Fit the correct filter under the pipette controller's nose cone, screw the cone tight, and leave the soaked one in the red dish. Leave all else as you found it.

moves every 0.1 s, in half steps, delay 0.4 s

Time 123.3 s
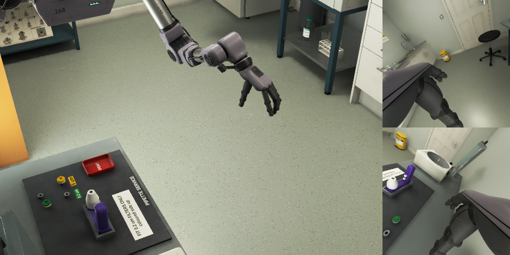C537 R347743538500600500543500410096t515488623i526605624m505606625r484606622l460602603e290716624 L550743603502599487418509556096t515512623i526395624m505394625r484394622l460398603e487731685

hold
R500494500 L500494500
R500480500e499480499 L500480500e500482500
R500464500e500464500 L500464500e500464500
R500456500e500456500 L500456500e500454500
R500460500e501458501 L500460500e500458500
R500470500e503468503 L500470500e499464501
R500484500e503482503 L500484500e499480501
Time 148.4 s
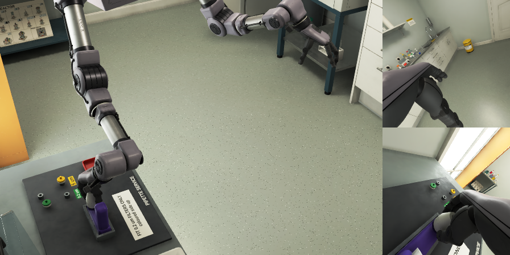C537 R416784541500600500428500569035t515521624i523571626m505571625r489540566l473538559e417711597 L610732656506599488406509533096t515512623i526395624m505394625r484394622l460398603e527720719

R501500501499392499500l500500498
R500500500499394501500r500500497l500500498
R500500500499392501500
R499500501499390499500r500501497l500501498
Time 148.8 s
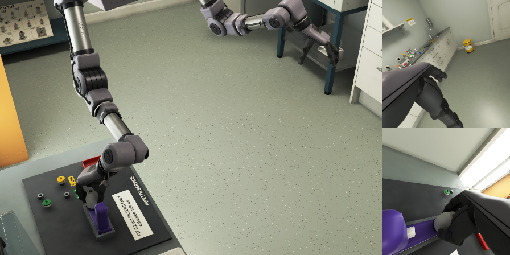C537 R416785541500600501403500522032t515524624i523571625m505570625r489540562l473538556e414718607 L610732656506599488406509533096t515512623i526395624m505394625r484394622l460398603e527720719

R499500501499392499500
R500500500499392499500
R500500500500392500500t506542481r500501499l500501498
R499500499500392500500
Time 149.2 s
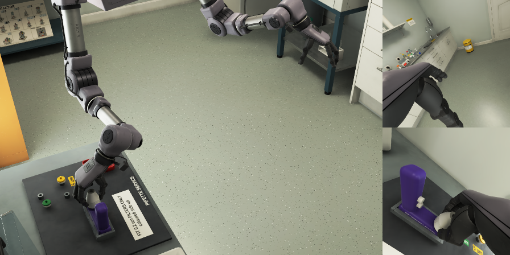C537 R417784541500600501416500445032t514523624i523571625m505570625r489540558l473538554e402728625 L610732656506599488406509533096t515512623i526395624m505394625r484394622l460398603e527720719

R499500499500392497500
R499500499500392497500
R500500500500394497500
R501500499501394499500
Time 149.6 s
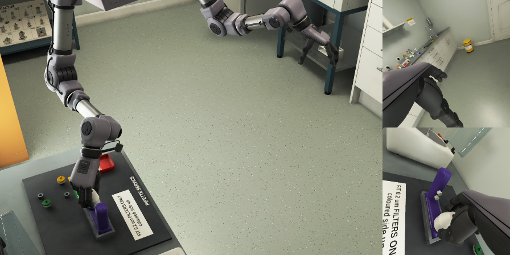C537 R416784541499600500481500402032t515523624i523571625m505570625r488542557l472539552e383729635 L610732656505599488406509533096t515512623i526395624m505394625r484394622l460398603e527720719

R501500499503400497500
R500500500503400497500
R499502499501398499500
R501500499501398499500
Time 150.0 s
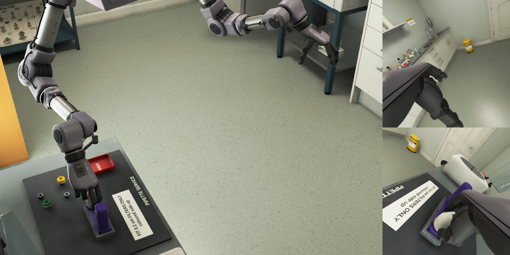C537 R416784541499600499557500418032t515523624i523571625m505570625r488542556l472539551e363722631 L610732656506599488406509533096t515512623i526395624m505394625r484394622l460398603e527720719

R501500499504394499500
R501500499504392499500
R500500500503392500500
R500500500503392500500
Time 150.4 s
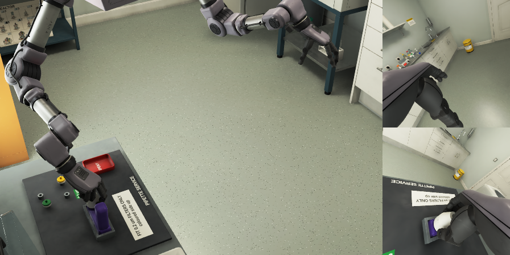C537 R416784541499600498598501480032t516523624i523571625m505570625r488542556l472539551e358713616 L610732656506599488406509533096t515512623i526395624m505394625r484394622l460398603e527720719

R500500500501392501500
R501500501501400501500
R501498501503418503500t503541482m500478491r500501499l500501500
R501498501503446503500
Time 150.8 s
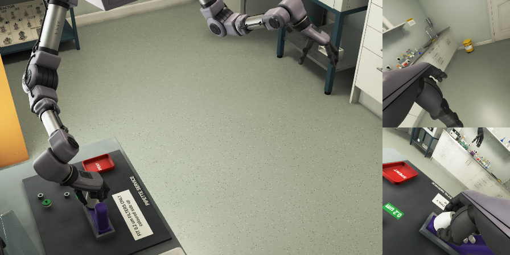C537 R416784541500600498583501556032t516524624i523571625m505570625r488542556l472539551e376712600 L610732656506599488406509533096t515512623i526395624m505394625r484394622l460398603e527720719

R501498501503474503500
hold
Rt502537486i498479494m500480493
Rt502536486
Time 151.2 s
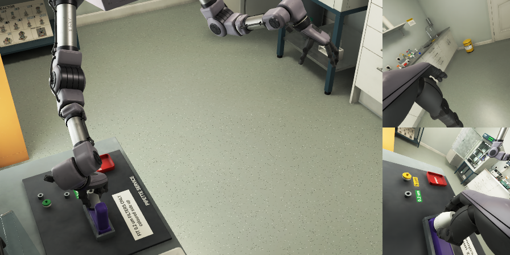C537 R416784541501600499531500595032t516523624i523571625m505570625r488543556l472540551e401706589 L610732656506599488406509533096t515512623i526395624m505394625r484394622l460398603e527720719

Rt501523494i499487497m500488496
Rt501504499i500498499m500497499
Rt501500500i500501500m500500499
Rt501500500m500501500
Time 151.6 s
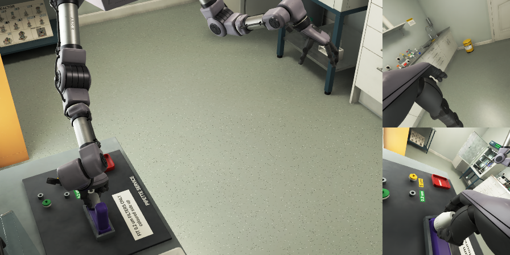C537 R416784541500600500524500597032t515523624i523571625m505570626r488543555l472540551e406704588 L610732656506599488406509533096t515512623i526395624m505394625r484394622l460398603e527720719

R500500500500506500500i500501500
R500500500500520500500t500500499i500501500m500501500
R500502500500542500500t500497499i500504500m500504499
R497502500500574500500t500493499i501507500m500508499r500498504l500499503
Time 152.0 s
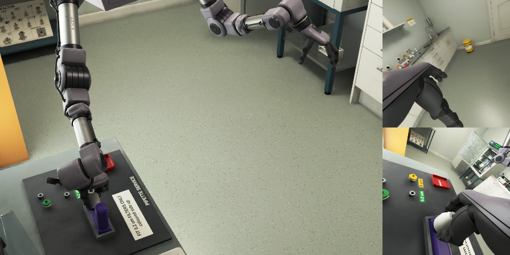C537 R416784541500600500524500597036t515521624i523573625m505571626r488543555l472540551e406704588 L610732656506599488406509533096t515512623i526395624m505394625r484394622l460398603e527720719

R496500501499600499500m500506500r500499505l501498505
R496500501499610499500t500498501i500503500m500502500r500499505l501498506
R500500503500608497500i500499500r500499506l500499505
R503498500500612497500t500502501i500498500r500499505l500499503
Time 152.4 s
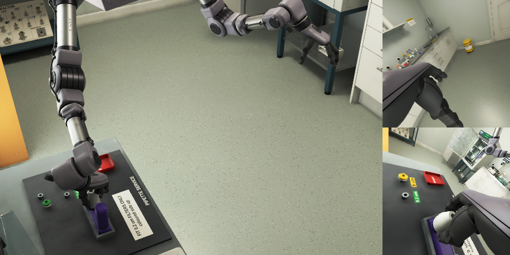C537 R417784541500600500546500589041t515519624i523575625m505574625r488543555l472540551e401706589 L610732656506599488406509533096t515512623i526395624m505394625r484394622l460398603e527720719

R500498503500612497500i500498500r500499504l500500502
R499500501500610497500r500499502
R500502500499604499500l500500501
R503500500497602497500r500500501
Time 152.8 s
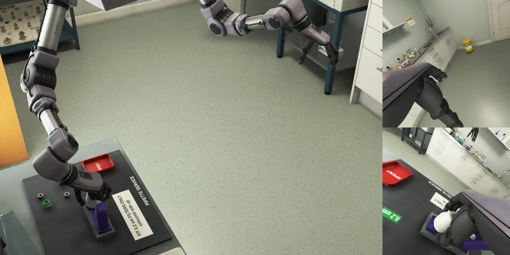C537 R416784541499600500595501530048t515515624i523579625m505578625r489541563l473538558e374712601 L610732656506599488406509533096t515512623i526395624m505394625r484394622l460398603e527720719

R504498501496600499500
R501500501497602500500
R501500499497606500500
R501500499497608500500
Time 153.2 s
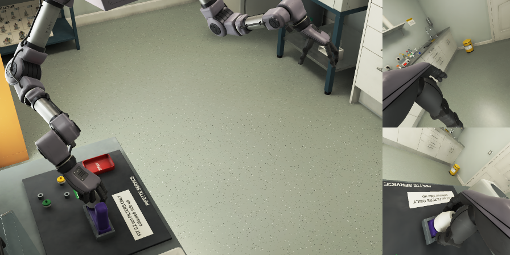C537 R416784541499600501588502453047t515516625i523578625m505578625r489540566l473538559e358714617 L610732656506599488406509533096t515512623i526395624m505394625r484394622l460398603e527720719

R501500499499610501500
R500500500499612501500
R501498499499610504500
R501500499500608503500
